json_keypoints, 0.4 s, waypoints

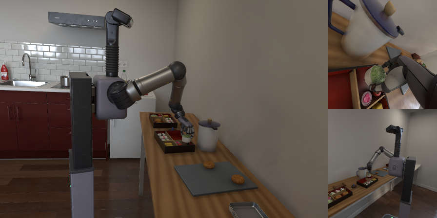R 473 -90 85, 0 0 -100, 48 -88 0, 35, tips 13 6 105, 12 71 105, 5 37 59, -8 35 51. Base. Camera -185 -1180 557, 40 88 -25, 91 -40 7
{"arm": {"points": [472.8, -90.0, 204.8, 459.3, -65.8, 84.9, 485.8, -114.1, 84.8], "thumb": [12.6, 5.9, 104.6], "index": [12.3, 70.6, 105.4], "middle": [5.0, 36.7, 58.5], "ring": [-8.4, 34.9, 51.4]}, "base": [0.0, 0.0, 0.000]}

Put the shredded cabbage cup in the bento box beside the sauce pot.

{"arm": {"points": [475.0, -91.2, 172.8, 464.7, -73.1, 53.0, 484.2, -108.3, 52.7], "thumb": [12.7, 9.0, 104.6], "index": [12.5, 66.9, 105.4], "middle": [5.0, 36.6, 59.1], "ring": [-8.4, 34.9, 51.3]}, "base": [0.0, -0.1, 0.000]}
